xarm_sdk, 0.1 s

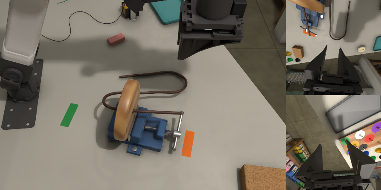R 398 -295 121, -3 -1 -100, 1 100 -1, 75. L 404 270 149, 5 -2 -100, 16 99 -1, 37. Camera 279 -111 538, 8 57 -82, 99 -10 3
right.set_servo_cartesian([397.8, -294.6, 121.5, -179.6, -1.6, 179.1])
right.set_gripper_position(850)
left.set_servo_cartesian([403.7, 269.5, 149.0, -179.6, 2.8, 170.8])
left.set_gripper_position(422)

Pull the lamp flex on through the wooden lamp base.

finish()
